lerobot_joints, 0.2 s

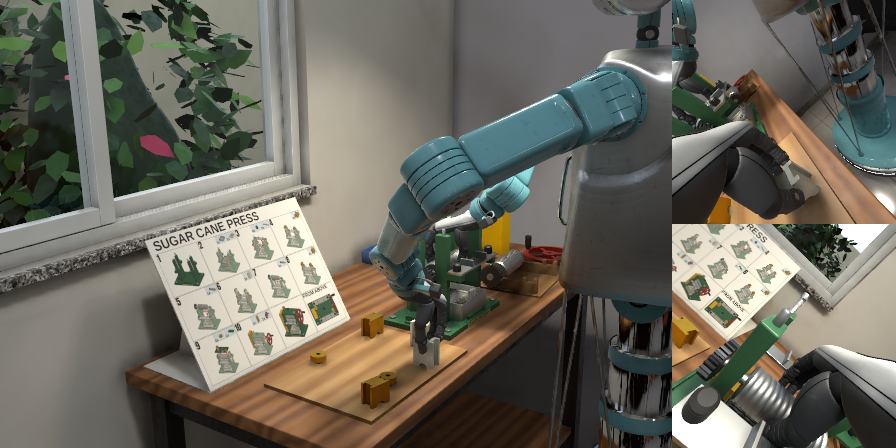R joints 75 10 -113 104 19 -84 113, 430 12 121, 16 3 -99, 99 1 16, 45, tips 15 16 125, 21 78 125, 5 75 126. L joints 65 66 -106 103 108 -35 -75, 321 271 53, 0 5 -100, 0 100 5, 23, tips 15 -27 124, 21 -64 125, 4 -65 125. Torso joints 406. Base. Camera -343 1433 647, 58 -77 -26, -80 -60 -2
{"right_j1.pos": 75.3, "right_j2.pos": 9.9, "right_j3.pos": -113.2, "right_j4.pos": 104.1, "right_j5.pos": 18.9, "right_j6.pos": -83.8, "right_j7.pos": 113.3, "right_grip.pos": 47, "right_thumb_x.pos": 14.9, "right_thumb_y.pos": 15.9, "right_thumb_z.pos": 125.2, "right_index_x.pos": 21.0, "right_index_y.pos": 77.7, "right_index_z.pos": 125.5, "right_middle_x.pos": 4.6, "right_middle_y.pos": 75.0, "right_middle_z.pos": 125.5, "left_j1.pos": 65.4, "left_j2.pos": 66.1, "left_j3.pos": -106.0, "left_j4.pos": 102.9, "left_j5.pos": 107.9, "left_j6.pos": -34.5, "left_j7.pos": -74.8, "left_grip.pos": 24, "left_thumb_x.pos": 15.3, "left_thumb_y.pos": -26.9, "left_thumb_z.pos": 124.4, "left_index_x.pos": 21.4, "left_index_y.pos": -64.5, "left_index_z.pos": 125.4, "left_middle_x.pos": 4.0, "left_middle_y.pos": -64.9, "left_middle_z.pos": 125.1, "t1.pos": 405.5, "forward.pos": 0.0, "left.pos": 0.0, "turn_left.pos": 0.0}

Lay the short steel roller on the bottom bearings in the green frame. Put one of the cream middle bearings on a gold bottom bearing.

{"right_j1.pos": 75.1, "right_j2.pos": 10.0, "right_j3.pos": -113.5, "right_j4.pos": 104.1, "right_j5.pos": 18.7, "right_j6.pos": -83.7, "right_j7.pos": 113.4, "right_grip.pos": 50, "right_thumb_x.pos": 14.9, "right_thumb_y.pos": 14.2, "right_thumb_z.pos": 124.9, "right_index_x.pos": 20.9, "right_index_y.pos": 77.1, "right_index_z.pos": 125.0, "right_middle_x.pos": 3.6, "right_middle_y.pos": 78.0, "right_middle_z.pos": 125.5, "left_j1.pos": 65.4, "left_j2.pos": 66.1, "left_j3.pos": -106.0, "left_j4.pos": 102.9, "left_j5.pos": 107.8, "left_j6.pos": -34.5, "left_j7.pos": -74.7, "left_grip.pos": 8, "left_thumb_x.pos": 16.3, "left_thumb_y.pos": -41.9, "left_thumb_z.pos": 120.4, "left_index_x.pos": 20.4, "left_index_y.pos": -54.5, "left_index_z.pos": 122.4, "left_middle_x.pos": 4.0, "left_middle_y.pos": -60.9, "left_middle_z.pos": 124.1, "t1.pos": 405.4, "forward.pos": 0.0, "left.pos": 0.0, "turn_left.pos": 0.0}
